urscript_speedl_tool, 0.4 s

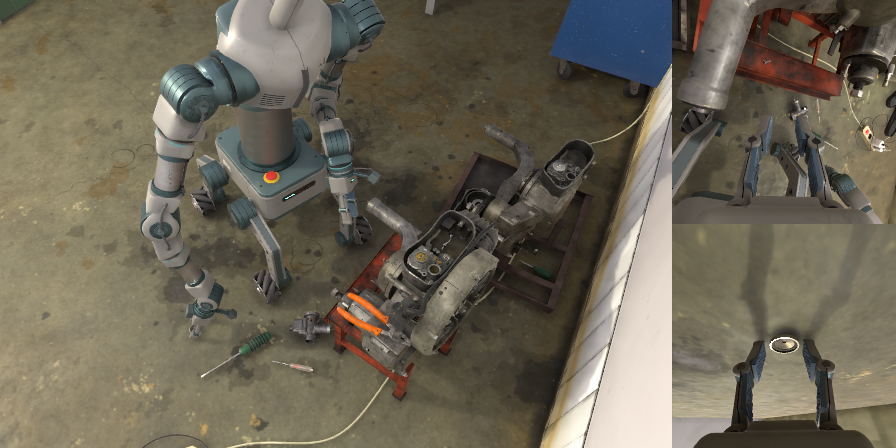R -452 1554 701, -40 91 -4, 11 0 -99, 48. L 43 1180 873, 18 88 -43, -42 -33 -85, 30. Base. Camera 1575, 0 81 58, 100 0 0

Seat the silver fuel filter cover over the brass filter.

speedl(in_tool([0.000, 0.001, 0.008, 0.00, 0.00, 0.00]), a=5) # right
rq_move(128) # right
speedl(in_tool([0.000, 0.000, 0.000, 0.00, 0.00, 0.00]), a=5) # left
rq_move(175) # left
set_base([0.000, 0.000, 0.000])
